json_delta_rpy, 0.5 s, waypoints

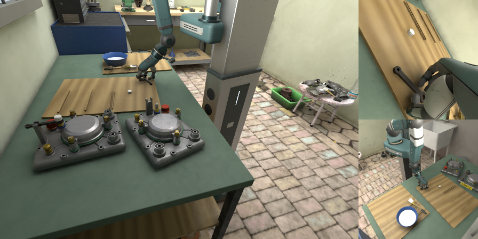R 161 369 805, 19 0 -98, 3 100 0, 9, tips 18 30 106, 18 64 107, 6 44 74. Base. Camera -734 718 1251, 68 -44 -59, -51 -86 6

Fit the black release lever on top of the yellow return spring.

{"arm": {"position": {"x": 0.1, "y": -0.2, "z": -0.4}, "grip": 0.00, "thumb": {"thumb_x": 0.0, "thumb_y": 4.9, "thumb_z": 0.0}, "index": {"index_x": 1.2, "index_y": -9.9, "index_z": 0.3}, "middle": {"middle_x": 0.2, "middle_y": -0.5, "middle_z": -0.2}}, "base": {"forward": -0.1, "left": 0.0, "turn_left": 0.0}}
